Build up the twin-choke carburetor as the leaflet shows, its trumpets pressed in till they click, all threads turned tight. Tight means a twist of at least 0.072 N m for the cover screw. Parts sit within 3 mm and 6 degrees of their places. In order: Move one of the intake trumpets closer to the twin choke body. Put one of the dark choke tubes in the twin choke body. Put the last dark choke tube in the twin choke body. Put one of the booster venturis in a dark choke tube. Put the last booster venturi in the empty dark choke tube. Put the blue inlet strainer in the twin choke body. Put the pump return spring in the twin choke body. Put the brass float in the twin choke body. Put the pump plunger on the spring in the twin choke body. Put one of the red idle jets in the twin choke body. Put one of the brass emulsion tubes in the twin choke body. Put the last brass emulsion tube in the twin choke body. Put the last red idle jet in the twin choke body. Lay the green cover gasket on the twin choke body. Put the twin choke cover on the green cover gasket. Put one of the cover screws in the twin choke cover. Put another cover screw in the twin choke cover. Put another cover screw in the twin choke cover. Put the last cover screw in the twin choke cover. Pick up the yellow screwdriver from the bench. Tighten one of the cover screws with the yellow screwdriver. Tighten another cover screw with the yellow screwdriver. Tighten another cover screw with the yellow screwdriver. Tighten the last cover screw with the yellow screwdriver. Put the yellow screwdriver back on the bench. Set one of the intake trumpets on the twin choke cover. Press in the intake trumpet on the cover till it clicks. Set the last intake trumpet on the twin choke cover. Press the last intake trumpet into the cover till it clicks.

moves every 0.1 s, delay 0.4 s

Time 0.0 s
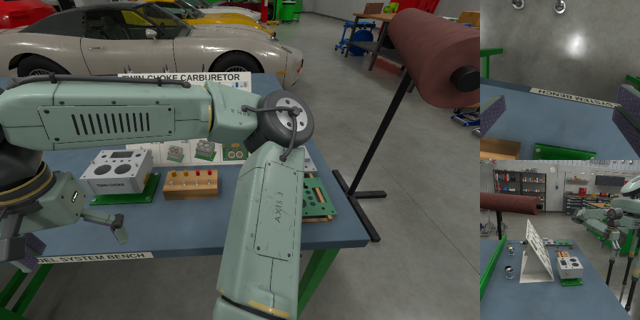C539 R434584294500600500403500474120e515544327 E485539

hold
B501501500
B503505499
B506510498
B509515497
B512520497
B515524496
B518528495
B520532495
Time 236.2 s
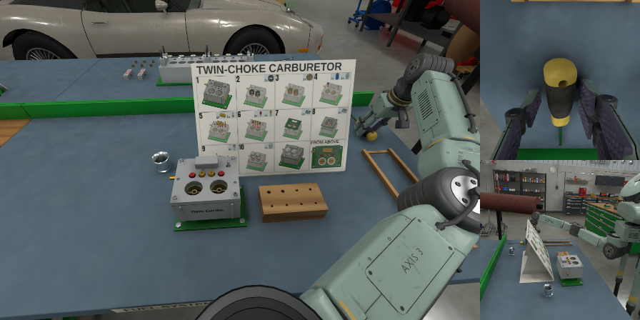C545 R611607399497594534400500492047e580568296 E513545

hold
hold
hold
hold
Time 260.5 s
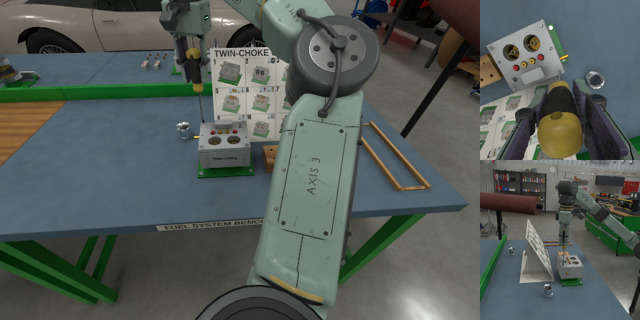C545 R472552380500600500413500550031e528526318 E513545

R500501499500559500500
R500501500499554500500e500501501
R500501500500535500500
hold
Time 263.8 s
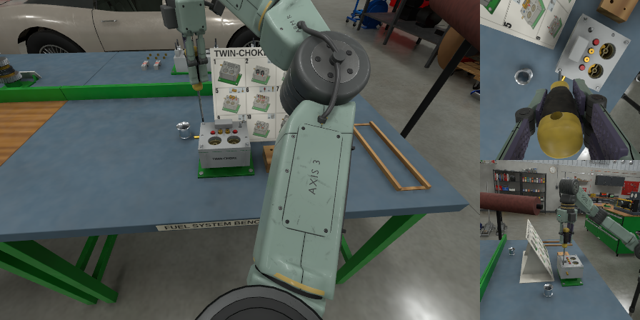C545 R472551379500600500568500426031e528531321 E513545

R500505500500522500500e503498497
R500502500500545500500e501492494
R499501500500557500500
R499501501500558500500e498490494
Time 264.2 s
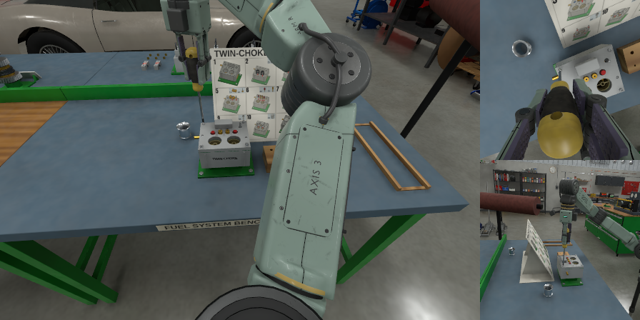C545 R472552379500600500595500468031e528532321 E513545

R499501501500559500500e498495498
R499501501500558500500
R500501501500559500500
R500501501500558500500
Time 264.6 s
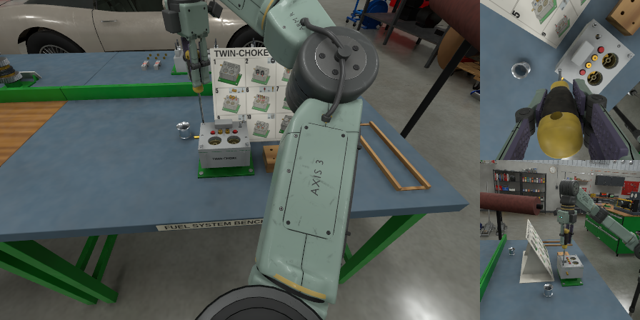C545 R472552379500600501556501417031e529529320 E513545

R500501501500558500500
R500501501500557500500e499500500
R500501501500557500500
R501501501500558500500e500501501
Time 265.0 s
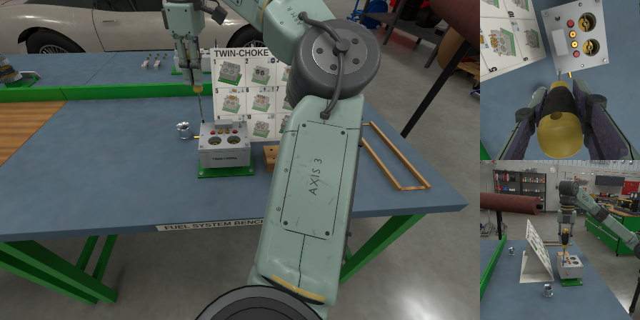C545 R472552380500600500473500404031e528527319 E513545

R501501501500560500500
R501501501500559500500e501501501
R501501500500558500500
R501501500500557500500e501501500
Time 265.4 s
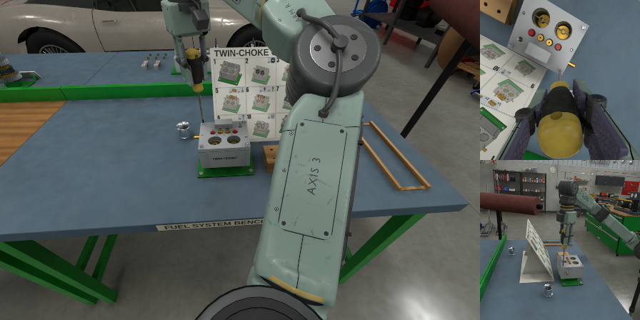C545 R472552380500600500406500466031e527526318 E513545

R501501500500559500500
R501501500500558500500e501502501
R500501499500558500500
R500501499500558500500e501500501
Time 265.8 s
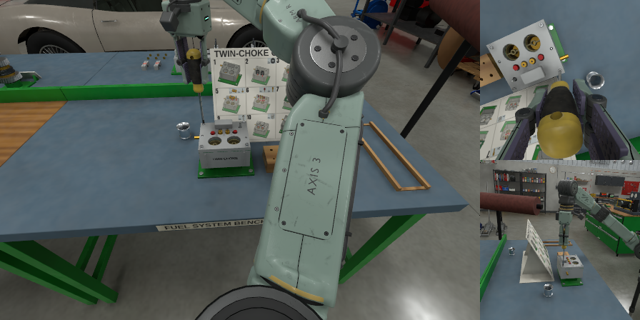C545 R472553380500600500413500550031e528526318 E513545

R500501499500558500500
R500501500500555500500e501502501
R500501500500534500500
R500501500500513500500
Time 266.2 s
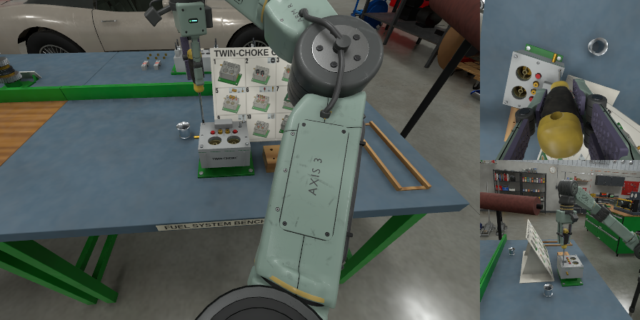C545 R473552380500600500481500598031e528526318 E513545

hold
hold
R500497500
R500494501499495500500
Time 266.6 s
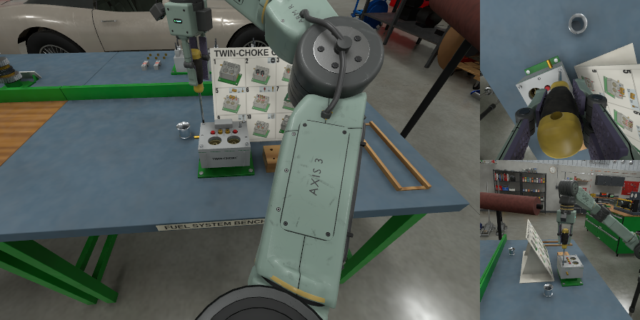C545 R473552379500600500533500594031e528526318 E513545

R500495500500475500500
R500498500500454500500
R500499501500445500500
R500500501500443500500e499508506
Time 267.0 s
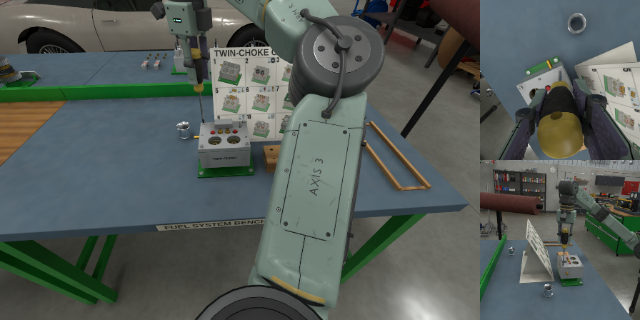C545 R473551380500600500531500595031e528526318 E513545

R499500501500441500500e498503503
R499500500500441500500e498500501
R499500500500442500500e499500500
R499499500500443500500e499500500
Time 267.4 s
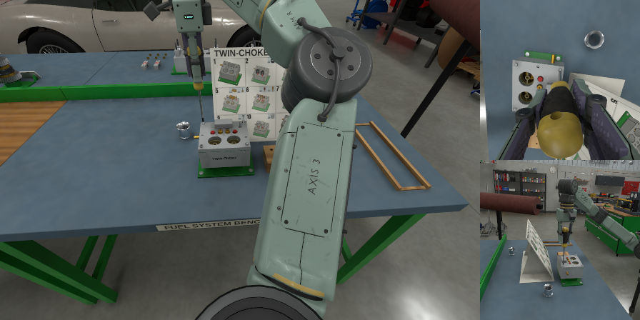C545 R473551380500600500459500591031e527530321 E513545

R499499500500442500500e499500500
R499500500500442500500e500500500
R499500500500442500500e500500500
R499500500500441500500e500500500
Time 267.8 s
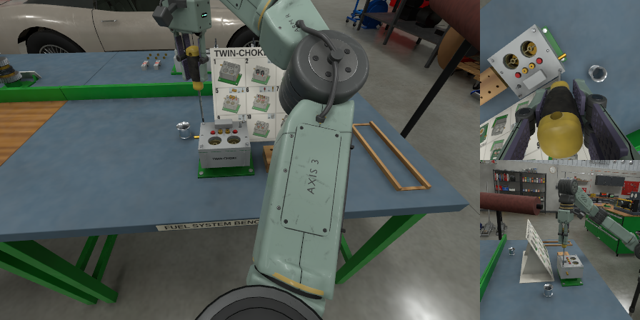C545 R472551380500600500404500527031e527531321 E513545

R499500499500442500500e500501500
R500499499500442500500e501501500
R500499499500441500500e501500499
R500500499500441500500e502500499
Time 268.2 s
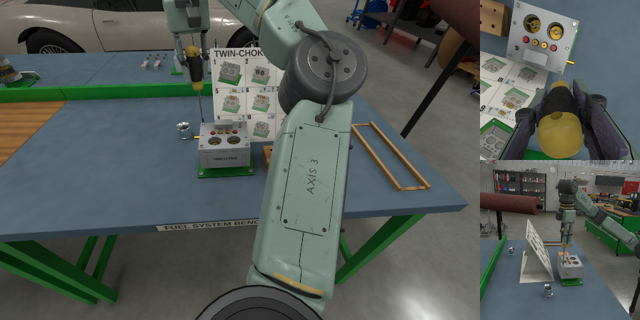C545 R472551380500600500411500454031e527531321 E513545

R500500499500441500500e502501499
R500500499500442500500e502501500
R501500499500442500500e501500500
R501499500500442500500e501500499
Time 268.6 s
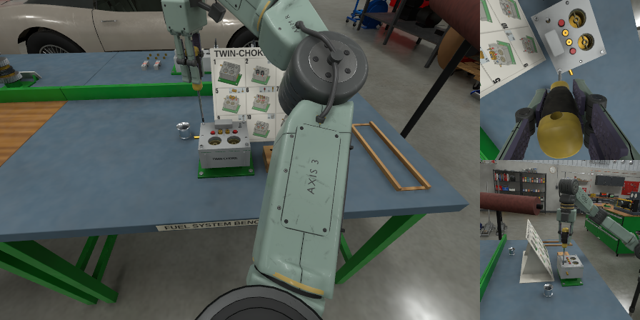C545 R472551379500600500488500401031e527531321 E513545

R501499500500442500500e501500499
R501500500500446500500e501500500
R500504500500466500500
R500507500500491500500
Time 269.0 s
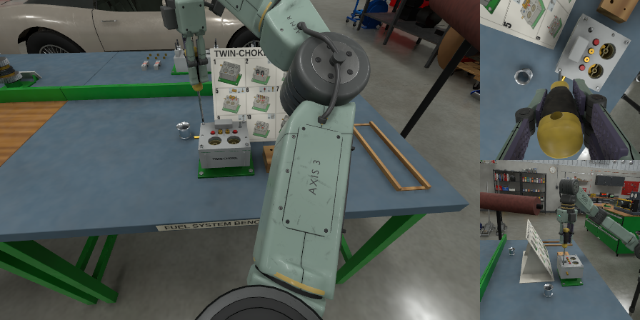C545 R472551379500600500568500426031e528531321 E513545

R500505500500522500500e503498497
R500502500500545501500e501491495
R499501500500556500500
R499501501500559500500e498490494
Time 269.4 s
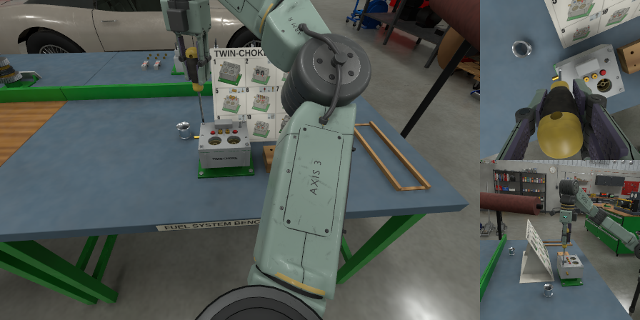C545 R472552379500600500595500468031e528532321 E513545

R499501501500558500500e498496498
R499501501500559500500
R499501501500557500500
R500501501500558500500
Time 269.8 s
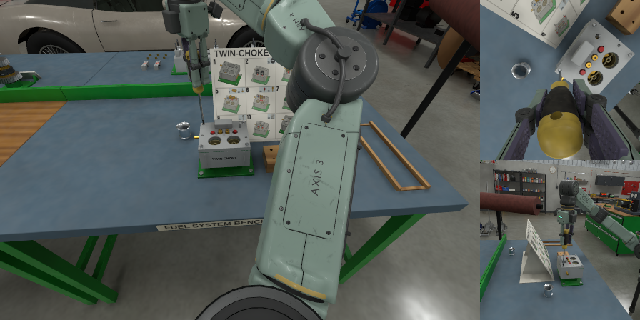C545 R472553379500600501557501418031e529530320 E513545

R500501501500558500500
R500501501500559500500
R500501501500559500500e500500501
R501501501500558500500
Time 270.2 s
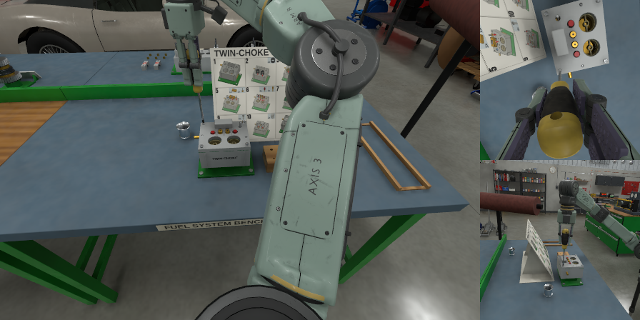C545 R472552380500600500464501407031e528527318 E513545

R501501501500558500500e501502501
R501501500500558500500
R501501500500558500500e501502500
R501501500500558500500
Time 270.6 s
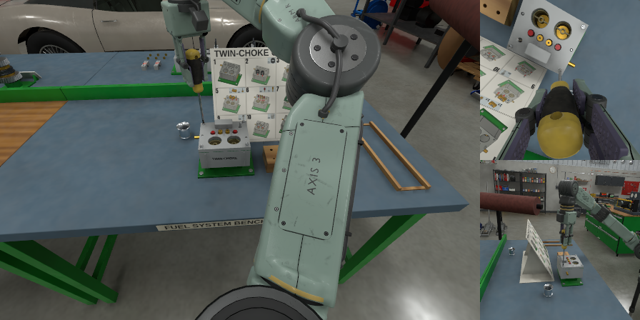C545 R472553380501600500406500467031e527526318 E513545

R501501500500558500500e501501501
R501501500500558500500
R501501500500558500500e502501500
R500501499500559500500
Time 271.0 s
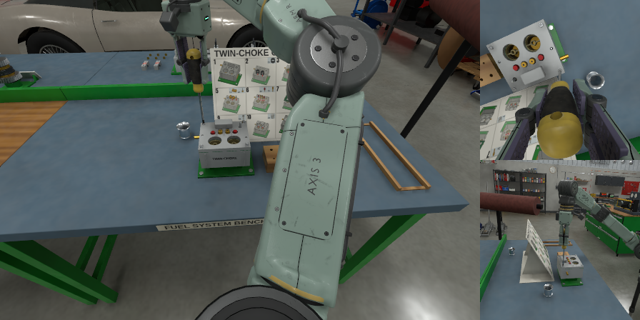C545 R472552380500600500413500550031e528526318 E513545

R500501499500558500500e502501500
R500501499500555500500
R500501500500534500500
R500501500500514500500e500502502
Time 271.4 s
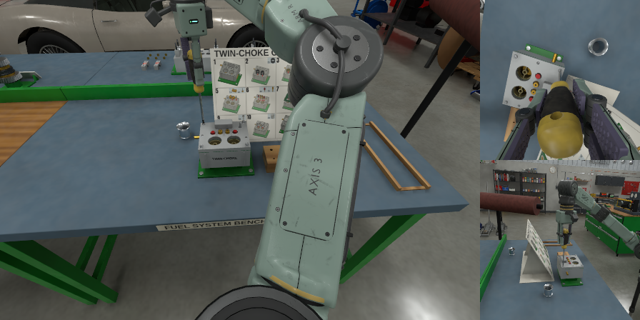C545 R473553380500600500471500596031e528526318 E513545

hold
hold
R500497500
R500494500500495500500
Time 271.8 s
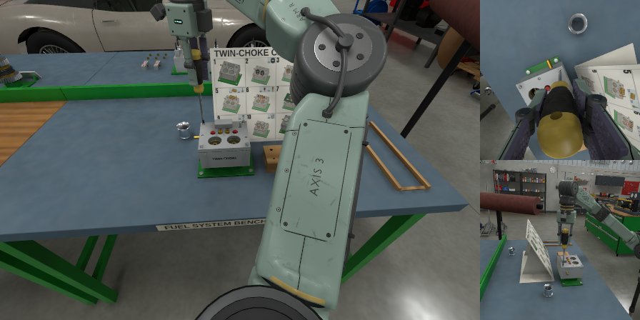C545 R473553380500600500533500594031e528526317 E513545

R500494500500475500500
R500498501500455500500
R500500502500445500500
R499500501500441499500e498508506
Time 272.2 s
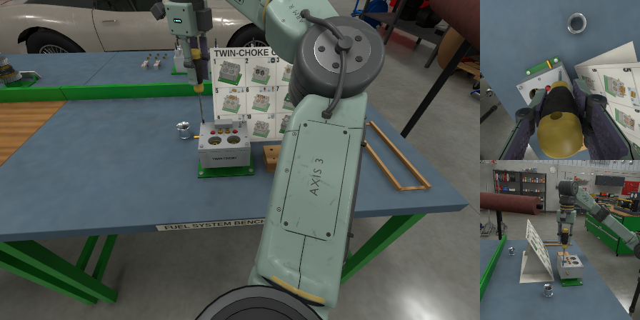C545 R473552379500600500533500594031e528527318 E513545

R499500500500442499500e498502502
R499500500500442500500e499501501
R500500501500443500500e499501500
R499499500500441500500e499500500
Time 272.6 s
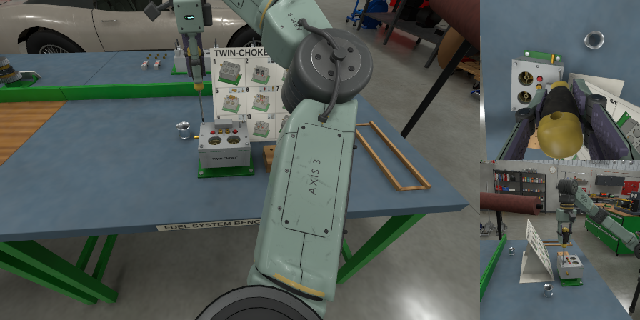C545 R473551380500600500458500591031e527531321 E513545

R499499499500442500500e499499500
R499500500500442500500e500500500
R499500500500442500500e500500500
R499500500500442500500e500500500
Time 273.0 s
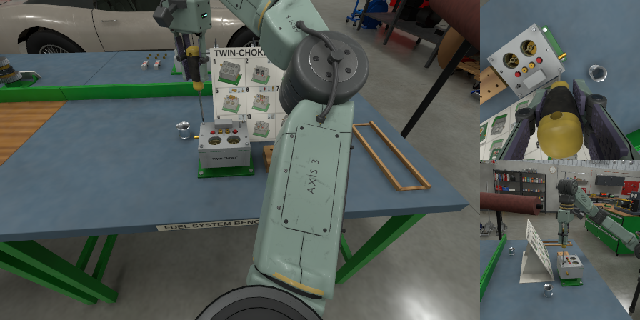C545 R472551380500600500404500527031e527531321 E513545

R499499499500442500500e500500500
R500500499500441500500e501501500
R500500499500441500500e501501500
R500500499500441500500e501501500
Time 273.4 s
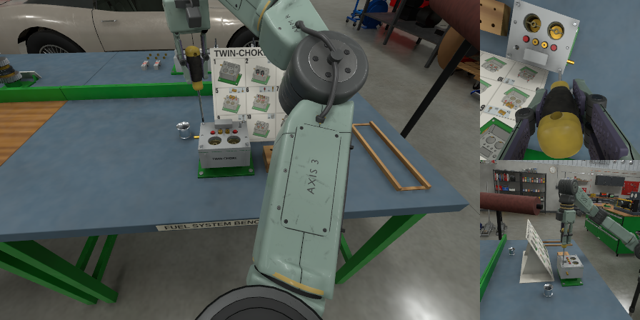C545 R472551380500600500416500445031e527531321 E513545

R500499499500441500500e501500500
R500500499500442500500e501500500
R501500499500443500500e501500500
R501500500500442500500e501500500
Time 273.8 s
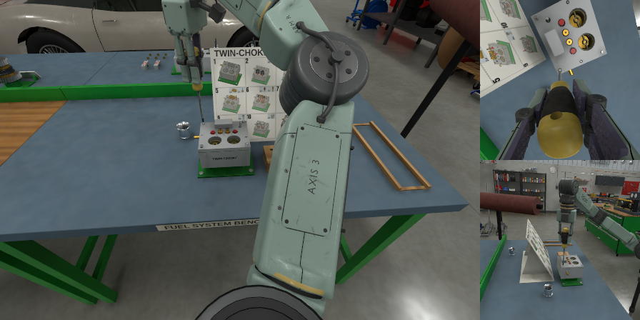C545 R472551380500600500477500403031e527531321 E513545

R501499500500442500500e501500500
R501500500500446500500e501500499
R500504499500466500500
R500506500500492500500
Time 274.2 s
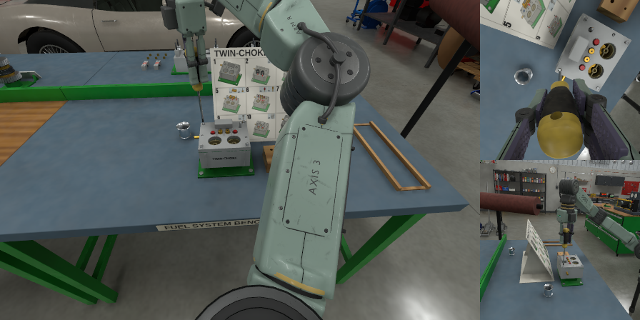C545 R472551379500600500567500426031e528531321 E513545

R500505500500521500500e503498498
R500502500500543500500e501493495
R499501500500553500500
R499501501499557500500e498490494
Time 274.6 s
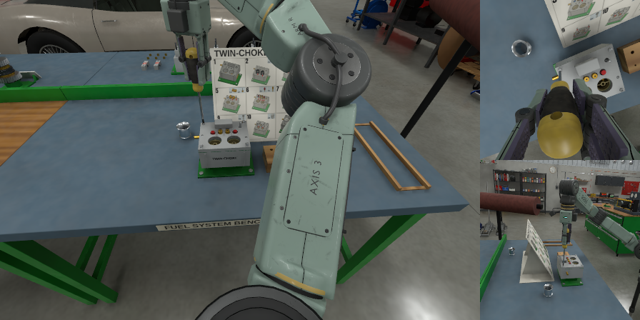C545 R472552379500600500595500467031e528532321 E513545

R499501501499556500500
R499501501500556500500e499499499
R499501501500556500500
R500501501500557500500e499503502
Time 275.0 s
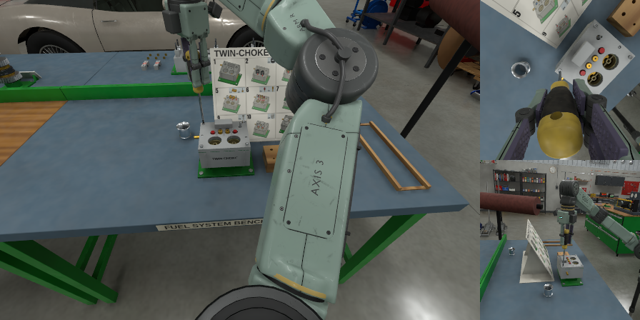C545 R472553379500600501558501419031e529530320 E513545

R500501501500556500500
R500501501500556500500
R500501501500556500500
R501501501500552500500
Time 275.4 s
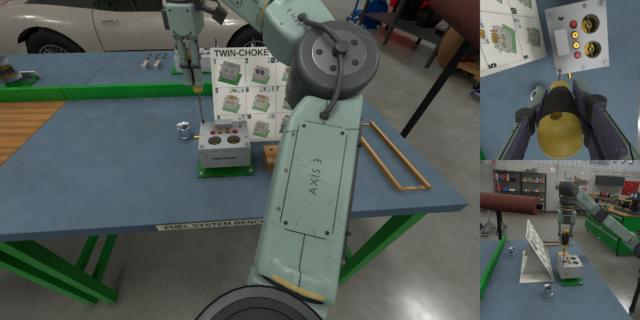C545 R472553380500600500469500405031e528528319 E513545

R501501501500534500500
R500501500500514500500
R500501500
hold
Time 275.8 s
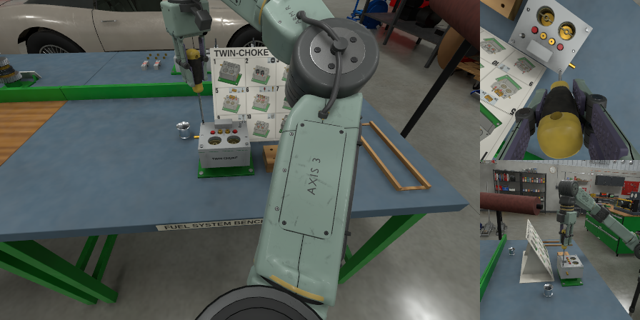C545 R472553380501600500411501455031e527527318 E513545

R500501500500505500500
R501501500500525500500
R502501501500547500500e501502501
R502501501499559500500
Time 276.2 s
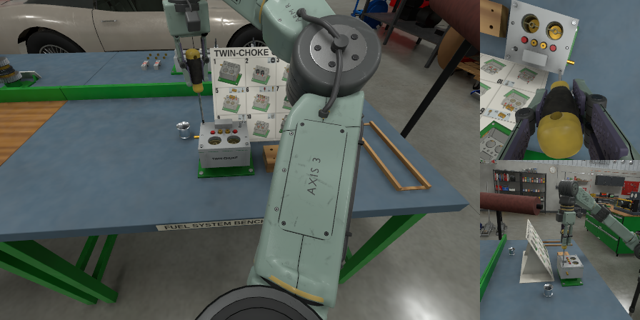C545 R472553380500600500406501466031e527526318 E513545

R501501500499557500500e501501501
R500501499500538500500
R500501500500515500500
hold
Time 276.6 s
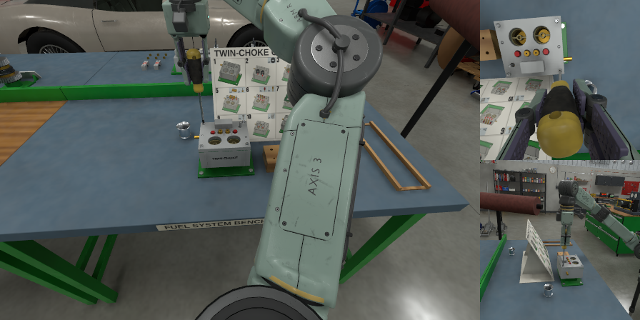C545 R472553380500600500402500521031e528526318 E513545

hold
R500497500500499500500
R500494499500493500500
R499490494500477500500
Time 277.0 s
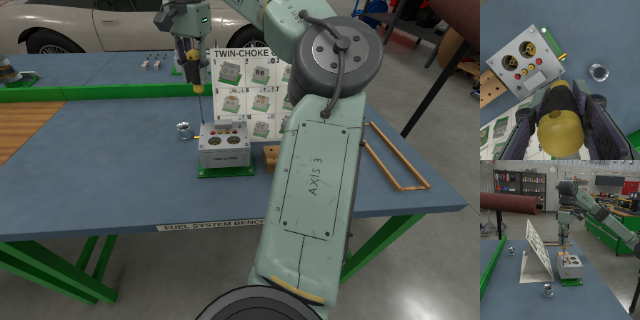C545 R473553380500600500413500550031e528527318 E513545

R498490488500461500500
R497494483500450500500e508505500
R497498479500444500500e511506500
R500500477500442500500e515507499
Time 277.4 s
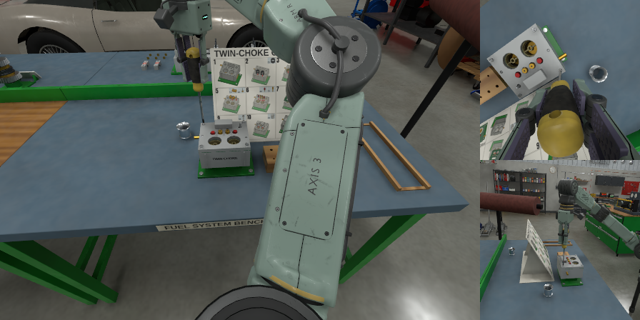C545 R472551379500600500407500537031e528527318 E513545

R505500479499443500500e516504496
R512499483499442500500e518502493
R518499488499443500500e519501492
R521500491500442500500e520501491
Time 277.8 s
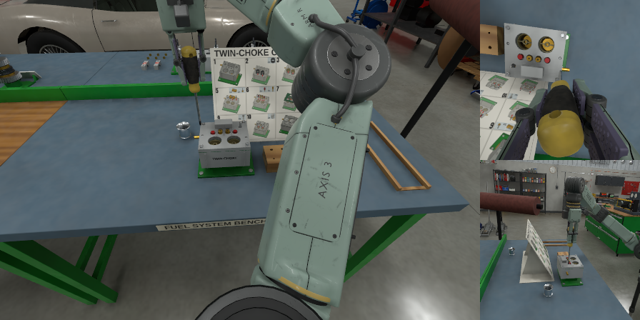C545 R471549372500600501405500470031e531528318 E513545

R522500492500442500500e519501490
R522500492500442499500e518501489
R521499493500443499500e517500489
R522500492500441500500e518500488
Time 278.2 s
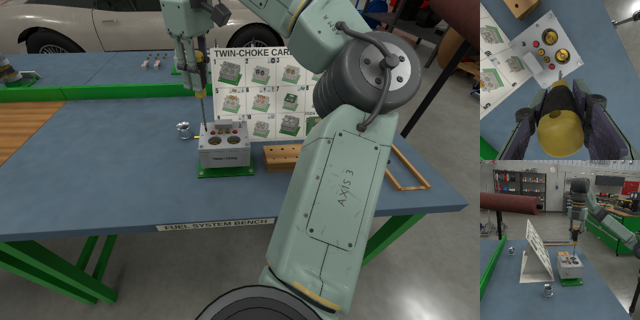C545 R477549365500600500460500408031e539530316 E513545

R522500492499442500500e517501488
R522500493499443500500e515500488
R522499493500441500500e516500487
R522500492500441500500e516500486
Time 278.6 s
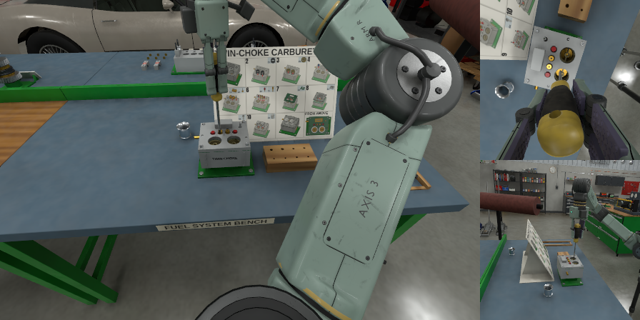C545 R488549361500600501553501415031e549530310 E513545

R521500493500444500500e514500486
R519501494500450500500e513501488
R516502495500459500500e511502491
R509502497500476499500e506501495
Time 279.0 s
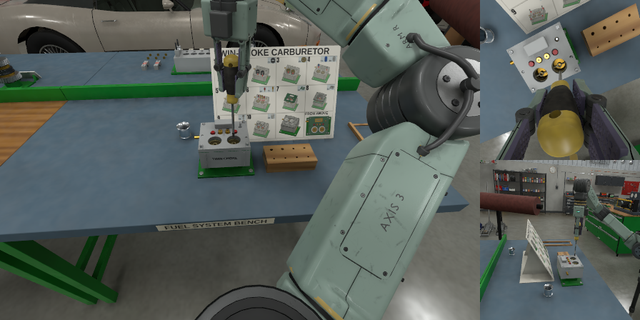C545 R497549358499600500599501484031e556531304 E513545

R503501499500491499500e501500498
hold
hold
R501502498
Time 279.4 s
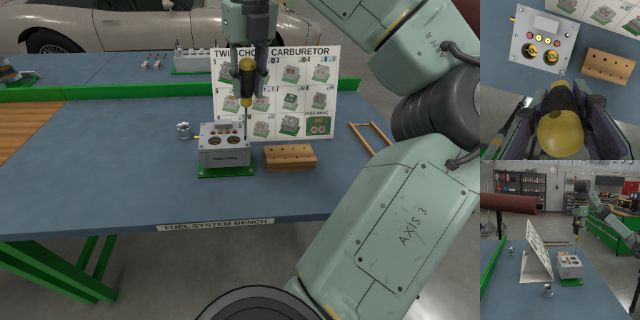C545 R504550356499600500591500542031e561531300 E513545

R501504497
R501505498
R500505499499504500500
R499504500500523500500e501493493
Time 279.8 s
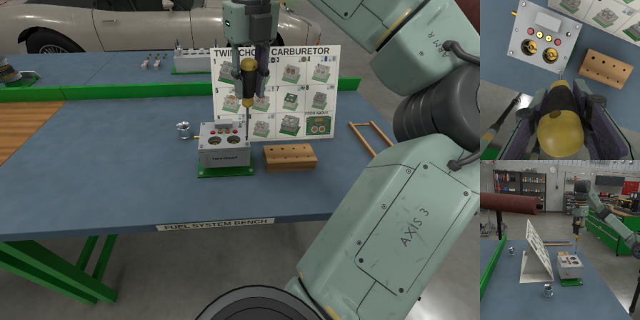C545 R504550356500600500590500543031e561531300 E513545

R499502500500544500500e499483486
R499502500500555500500e499488490
R499502501499556500500e499498498
R499502501499558500500e499501501
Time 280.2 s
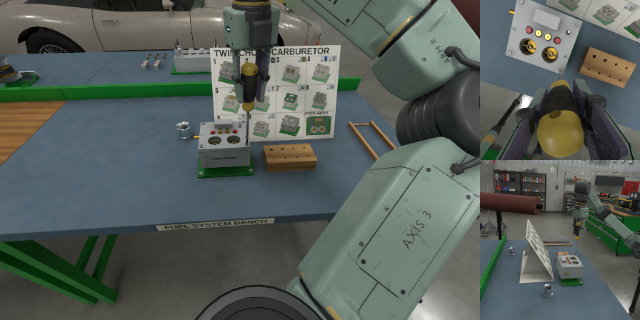C545 R504552355500600500593500537031e562532300 E513545

R499502501500558500500e500501501
R499502501500558500500e500500500
R500502502500557500500e499499500
R500501501500556500500e499500501
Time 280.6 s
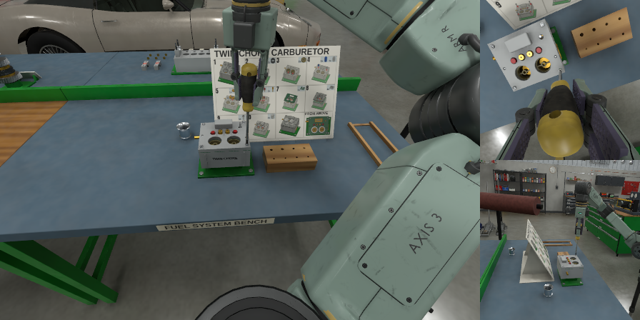C545 R504552356500600500587500452031e561528296 E513545

R500501501500557500500e500503503
R500501501500556500500e499499500
R501501501500556500500e499498499
R501501501500557500500e500501501
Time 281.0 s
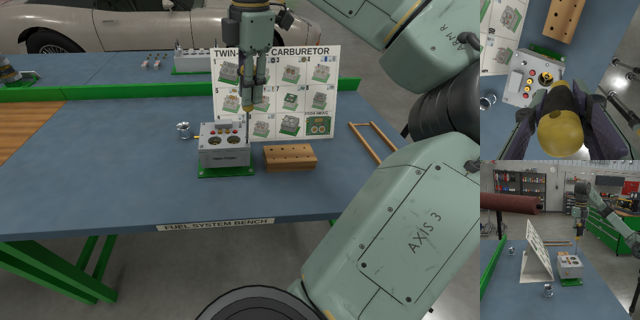C545 R504552356500600500521501402031e561527296 E513545

R501501501500556500500e500499500
R501501501500556500500e500498499
R501501500500558499500e501502501
R501501500500557499500e501504503
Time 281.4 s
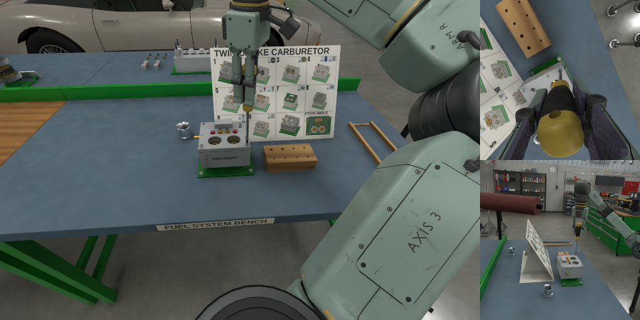C545 R504552356500600501450501413031e561527296 E513545

R501501500500557500500e500499499
R502501499500557500500e501499498
R501501499500557500500e501502500
R501501499499557500500e500499498
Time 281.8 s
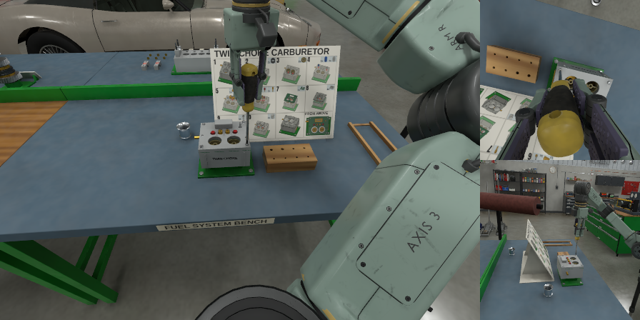C545 R504552356500600500401500488031e561528297 E513545

R501501499499557500500e500499499
R500501499500556499500e501501501
R500501499499557499500e499498499
R500501499499556500500e500498498
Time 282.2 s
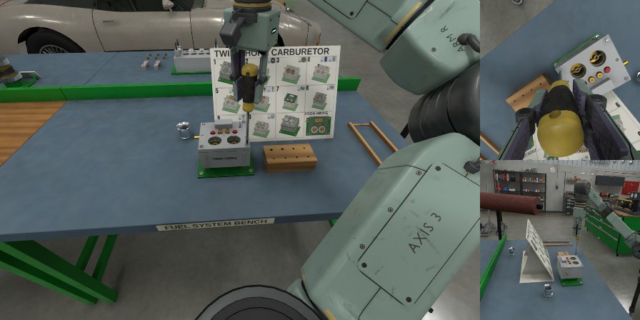C545 R505552356500600500426500567031e561527296 E513545

R500501499500553500500
R500501499499534500500
hold
hold
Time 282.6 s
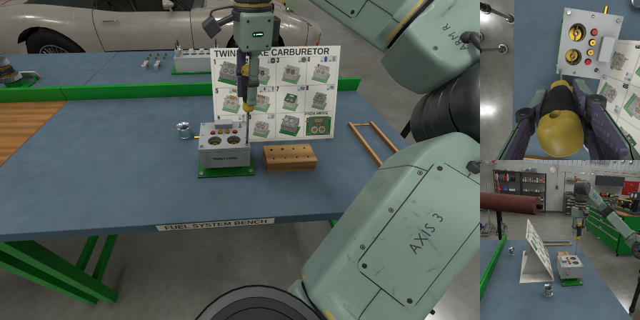C545 R505552356500600500499500600031e562527295 E513545

R500501500499500500500
hold
hold
R500497500
